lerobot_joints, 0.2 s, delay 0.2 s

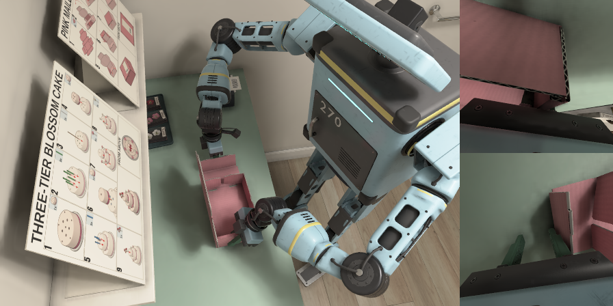R joints 60 60 -84 111 66 -68 70, 352 -287 17, 2 10 -100, 29 95 10, 50. L joints 69 21 -99 98 26 -65 78, 464 26 26, 55 -16 -82, 27 96 0, 9. Torso joints 519. Base. Camera 687 412 1184, -28 -49 -83, -87 50 0
{"right_j1.pos": 59.8, "right_j2.pos": 60.2, "right_j3.pos": -83.6, "right_j4.pos": 111.0, "right_j5.pos": 65.7, "right_j6.pos": -67.9, "right_j7.pos": 70.0, "right_grip.pos": 45, "left_j1.pos": 69.0, "left_j2.pos": 21.4, "left_j3.pos": -98.9, "left_j4.pos": 97.7, "left_j5.pos": 25.6, "left_j6.pos": -64.9, "left_j7.pos": 78.4, "left_grip.pos": 8, "t1.pos": 519.2, "forward.pos": 0.0, "left.pos": 0.0, "turn_left.pos": 0.0}

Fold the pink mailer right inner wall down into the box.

{"right_j1.pos": 60.9, "right_j2.pos": 55.1, "right_j3.pos": -84.6, "right_j4.pos": 109.6, "right_j5.pos": 62.5, "right_j6.pos": -74.1, "right_j7.pos": 74.3, "right_grip.pos": 46, "left_j1.pos": 68.1, "left_j2.pos": 21.5, "left_j3.pos": -99.4, "left_j4.pos": 97.4, "left_j5.pos": 23.1, "left_j6.pos": -64.1, "left_j7.pos": 79.5, "left_grip.pos": 0, "t1.pos": 518.6, "forward.pos": 0.0, "left.pos": 0.1, "turn_left.pos": 0.0}
